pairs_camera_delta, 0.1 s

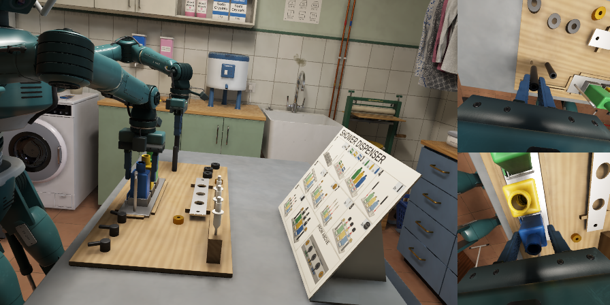R -233 61 955, -11 96 25, 99 10 5, 55. L -183 -75 1291, -10 96 26, -1 26 -97, 17. Base. Camera 426, 10 -96 -26

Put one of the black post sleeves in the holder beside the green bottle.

R: position x=+2 y=-22 z=-6 | L: position x=-1 y=-44 z=-33 rotation rx=+0.5 ry=-0.5 rz=+0.1 grip=-17 | base forward=+0 left=+0 turn_left=+0.0
